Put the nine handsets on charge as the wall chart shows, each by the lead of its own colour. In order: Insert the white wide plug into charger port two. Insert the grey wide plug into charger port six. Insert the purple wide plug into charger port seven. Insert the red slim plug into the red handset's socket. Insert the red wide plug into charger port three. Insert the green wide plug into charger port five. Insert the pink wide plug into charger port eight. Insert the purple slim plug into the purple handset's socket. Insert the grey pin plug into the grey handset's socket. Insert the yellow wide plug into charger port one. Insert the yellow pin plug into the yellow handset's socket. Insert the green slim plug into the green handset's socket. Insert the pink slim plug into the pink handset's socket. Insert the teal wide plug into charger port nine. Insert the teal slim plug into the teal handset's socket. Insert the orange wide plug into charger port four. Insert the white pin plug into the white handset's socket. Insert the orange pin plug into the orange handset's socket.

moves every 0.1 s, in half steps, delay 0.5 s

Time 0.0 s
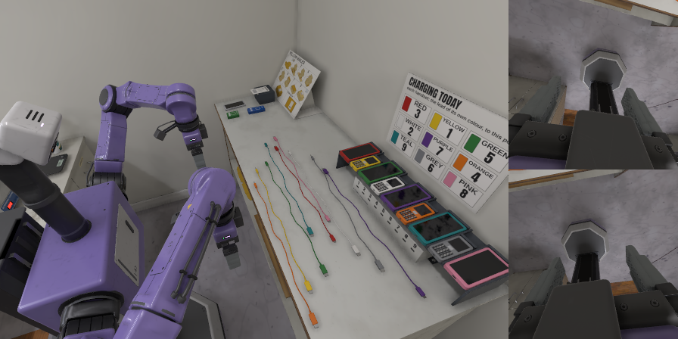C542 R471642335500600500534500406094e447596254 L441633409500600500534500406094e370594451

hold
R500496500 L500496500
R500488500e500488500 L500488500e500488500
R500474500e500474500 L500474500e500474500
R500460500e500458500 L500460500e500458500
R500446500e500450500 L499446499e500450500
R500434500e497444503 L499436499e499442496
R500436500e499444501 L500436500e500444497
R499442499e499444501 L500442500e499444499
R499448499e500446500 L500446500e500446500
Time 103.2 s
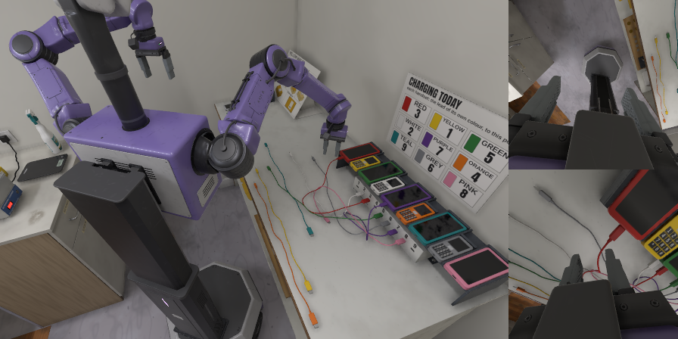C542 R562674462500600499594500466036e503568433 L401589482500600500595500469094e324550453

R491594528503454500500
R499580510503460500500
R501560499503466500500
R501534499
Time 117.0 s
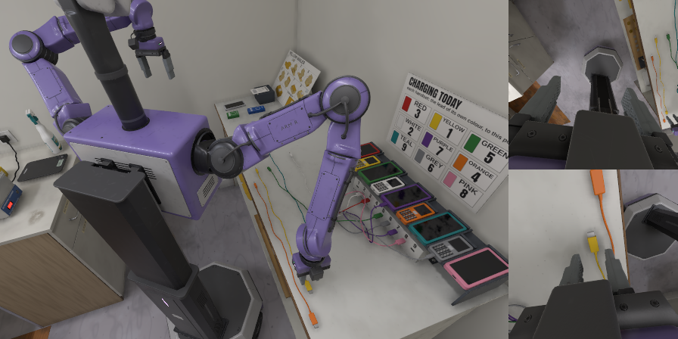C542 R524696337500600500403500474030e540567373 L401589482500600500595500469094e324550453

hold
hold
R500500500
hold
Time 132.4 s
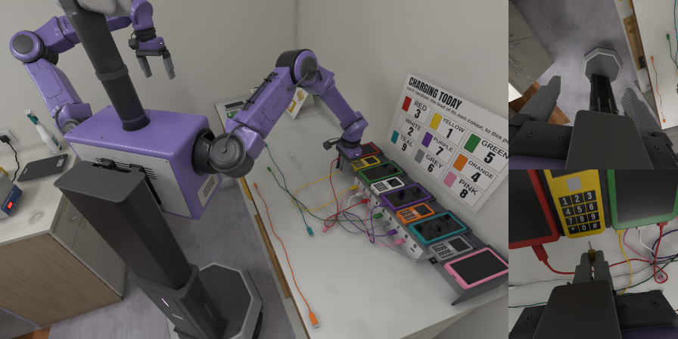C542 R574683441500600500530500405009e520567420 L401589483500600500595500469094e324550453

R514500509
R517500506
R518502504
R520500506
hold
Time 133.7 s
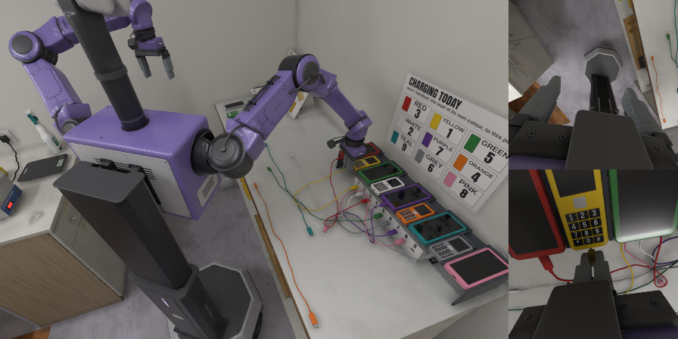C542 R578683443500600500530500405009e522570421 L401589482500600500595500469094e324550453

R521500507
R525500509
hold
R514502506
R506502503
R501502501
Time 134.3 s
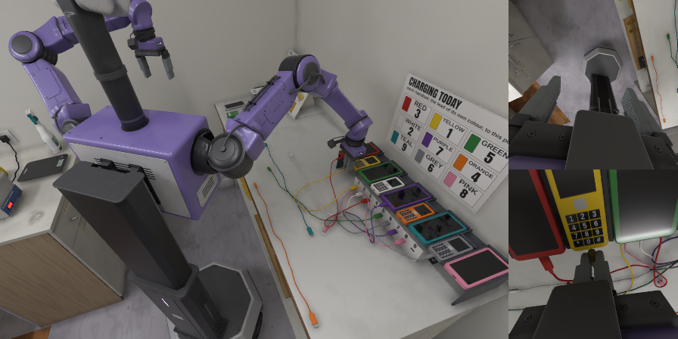C542 R578683443499600500530500405009e523571420 L401589482500600500595500469094e324550453

hold
R501500501
hold
hold
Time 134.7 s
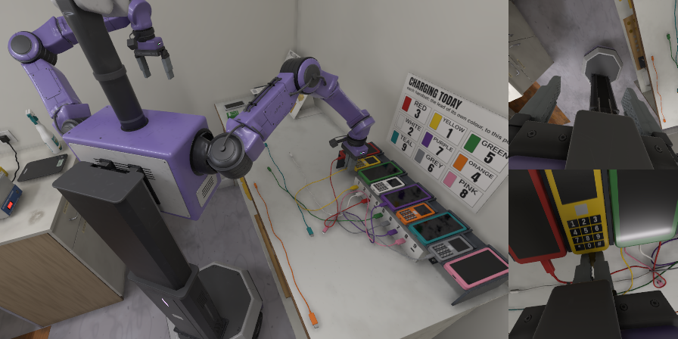C542 R580683444498600499531500405009e524572420 L400589482500600500595500469094e324550453

R501500501500500500510
R501500501500500500509
hold
hold
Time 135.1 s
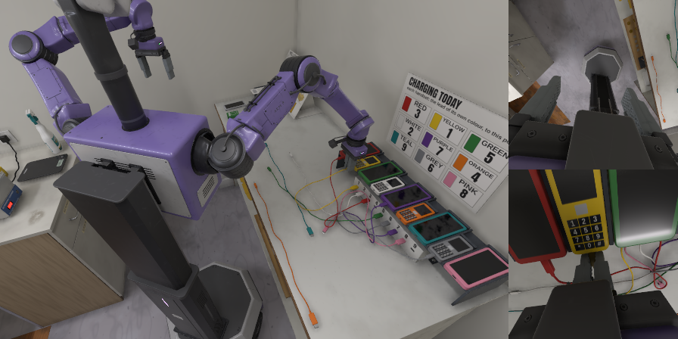C542 R580683444500600500530500405009e523571420 L401589482500600500595500469094e324550453

hold
hold
R490482496
R479466493
R453454490500494500500
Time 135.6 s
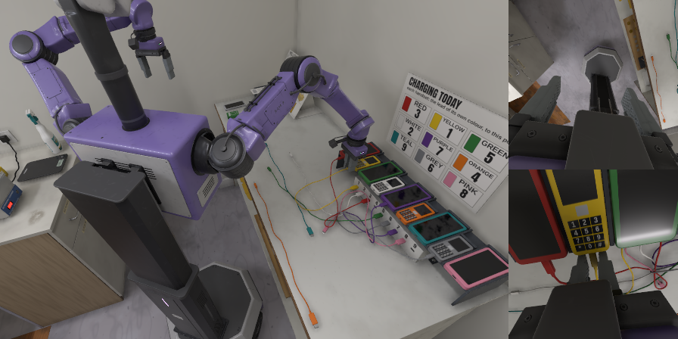C542 R580683444500600500530500405018e523571420 L401589483500600500595500469094e324550453

R432456491500488500518
R415468500500476500500
R408482513500466500500
R408492527500456500500
R409498537499452501500
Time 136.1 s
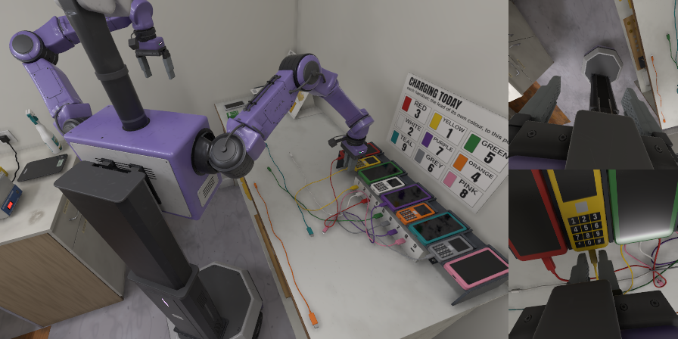C542 R579681443500600500530500405018e522569420 L401589483500600500595500469094e324550453

R411500541499452501500
R411500541499452501500
R409500539500452500500
R409500542500452500500
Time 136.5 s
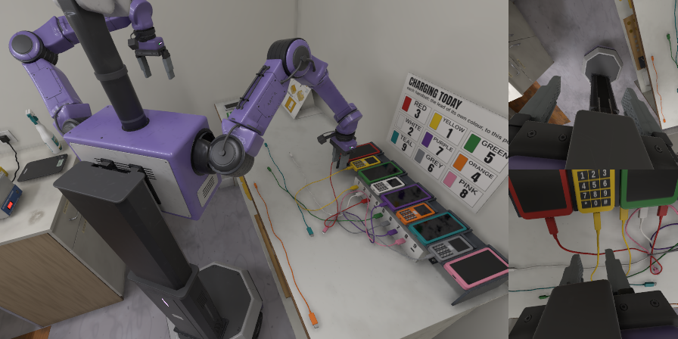C542 R566675443500600501541500409036e514559419 L401589482500600500595500469094e324550453

R409500542500452500500e453488515
R411500541500452500500
R411500541499452501500
R411500541500452500500
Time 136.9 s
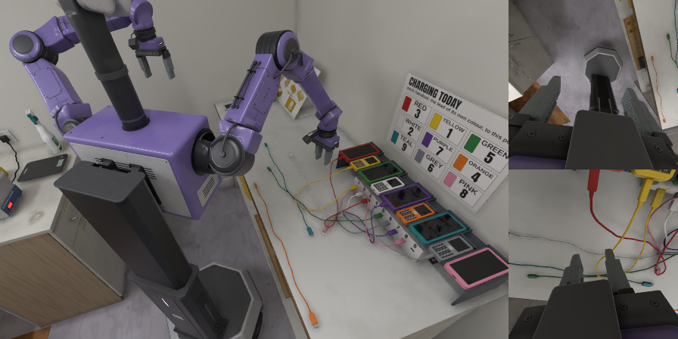C542 R551675450500600500564500424036e507554420 L401589482500600500595500469094e324550453

R411500541500452500500
R411500541501452501500
R411500541500452503500
R411502541500452503500
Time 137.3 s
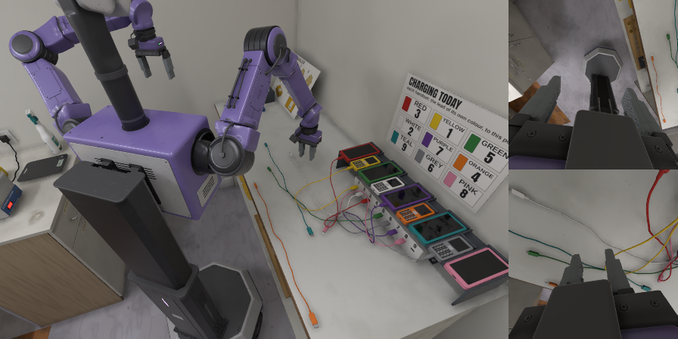C542 R536675457501600500583499445036e499552423 L401589482500600500595500469094e324550453

R414512541500452500500
R418526539500452500500
R431548532500452500500
R446568525500452500500
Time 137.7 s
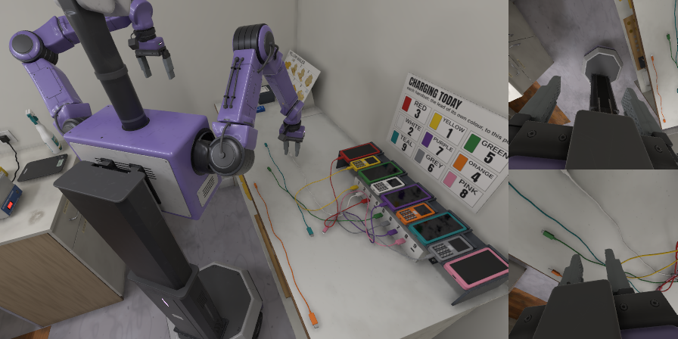C542 R521675464501600500595499470036e492551425 L401589482500600500595500469094e324550453

R467582516501452501500
R484586507501454501500
R496572501501458501500
R500554500500466500500
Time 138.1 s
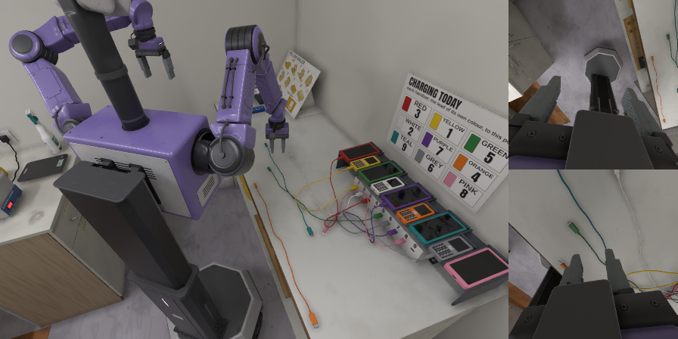C542 R507676471500600500600500498036e487552427 L401589482500600500595500469094e324550453

R499530499500478500500
R499514499
R499504499
hold
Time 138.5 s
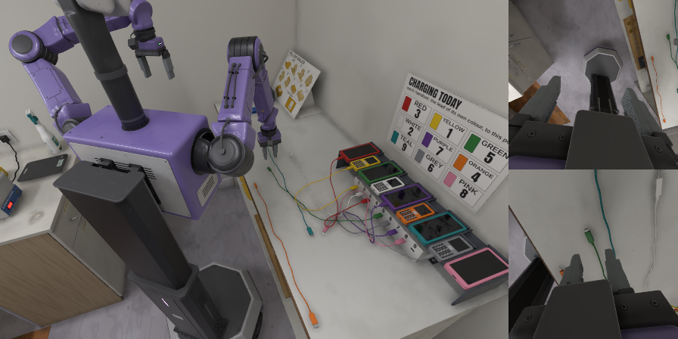C542 R500689474500600500597500526036e487561434 L401589483500600500595500469094e324550453

hold
R499514501500500500485
R496528501
R494546500
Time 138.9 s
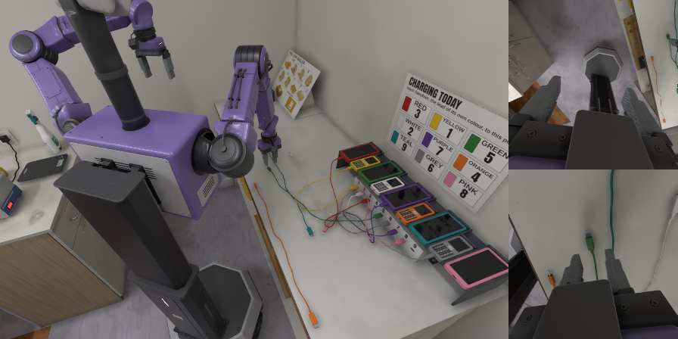C542 R499696474500600500592500540036e490566437 L401589482500600500595500469094e324550453

R494554500
R496550501
R497538500
hold
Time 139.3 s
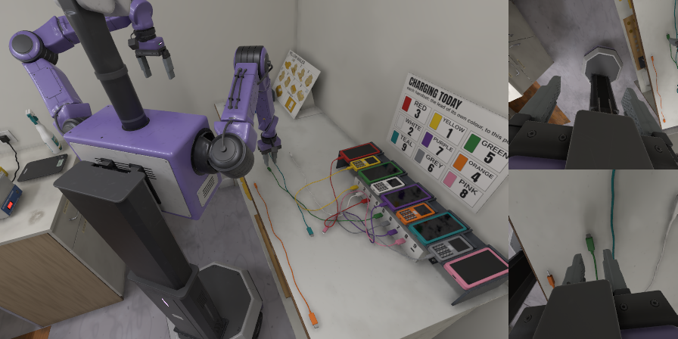C542 R499697474500600500591500540021e490567437 L401589482500600500595500469094e324550453

R499510499
R500502500
hold
hold
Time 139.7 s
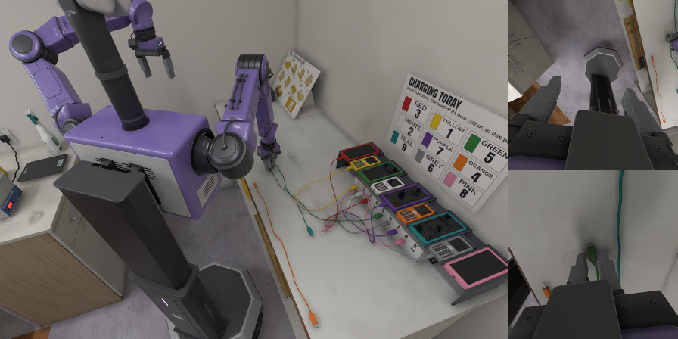C542 R498705475500600499591500541021e490573440 L401589483500600500595500469094e324550453

R500500500500500500479
hold
hold
hold
hold
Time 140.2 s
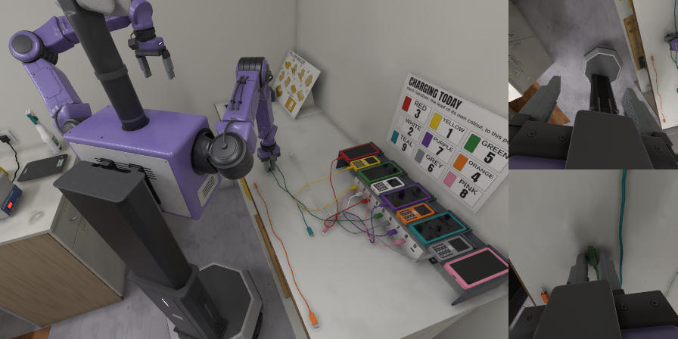C542 R498707474500600500591500540021e490576441 L401589482500600500595500469094e324550453

hold
R500480500
R500456500500502500500
R500426500500510500500
R500408497500520500500
R503398497500532500500e476422462
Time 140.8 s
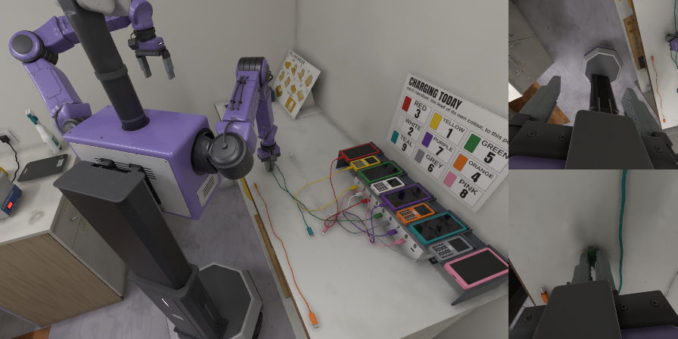C542 R498707475500600500591500540011e490576441 L401589482500600500595500469094e324550453

R510396493500540500500e475422458
R525402483500544500500e483428452
R544412473499548501500e496436450
R564432462499548501500e514450455
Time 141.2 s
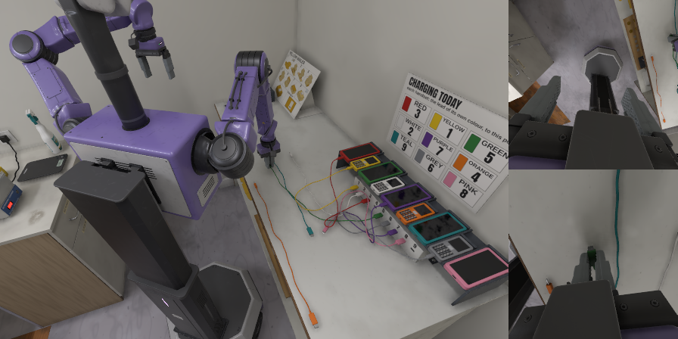C542 R498699475500600500593500538011e489571439 L401589483500600500595500469094e324550453

R578452453499548501500
R586476445500548500500
R592490442500548500500
R592498442500548500500
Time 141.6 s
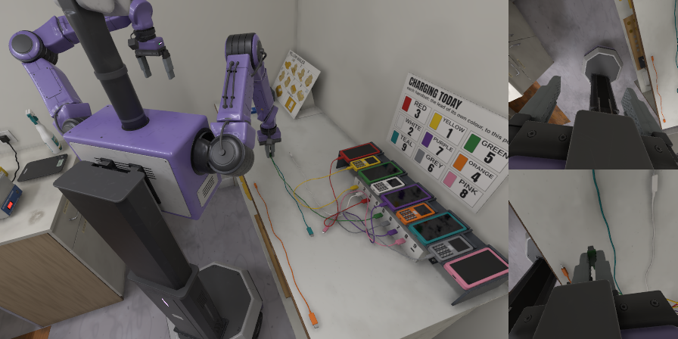C542 R501682473501600501599499516011e486557432 L401589482500600500595500469094e324550453

R592498442499548499500
R592500442499548499500
R592500442499548499500
R592500442500548500500
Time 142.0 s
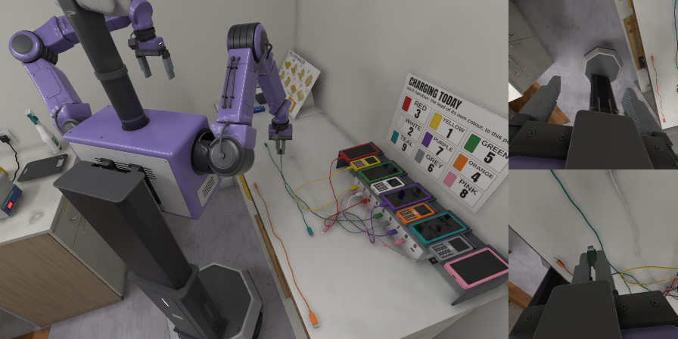C542 R513675465500600500599500488011e489550425 L401589482500600500595500469094e324550453

R592500442500548500500
R592500442500548500500
R592500442499548499500
R592500442499548499500
